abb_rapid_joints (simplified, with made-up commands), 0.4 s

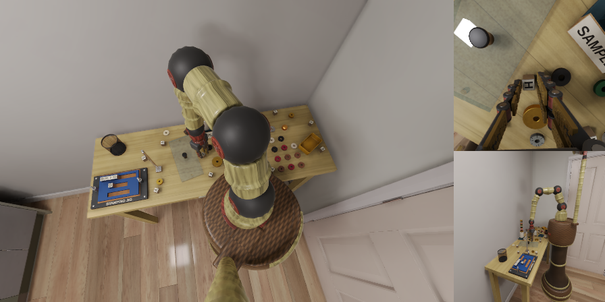R joints 21 21 62 88 -4 9 158, 419 -150 42, -1 -1 -100, 9 -100 1, 29. Torso joints 544. Camera 16 141 1067, 26 -34 -90, -79 -62 0
MoveAbsJ [20.8,21.1,62.0,87.9,-4.0,9.3,158.0], v10, fine, tool0;
g_MoveTo 28.5;
Set_torso [544.2];

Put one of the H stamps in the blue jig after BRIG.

MoveAbsJ [20.7,21.1,62.0,87.8,-4.0,9.4,158.2], v10, fine, tool0;
g_MoveTo 13.5;
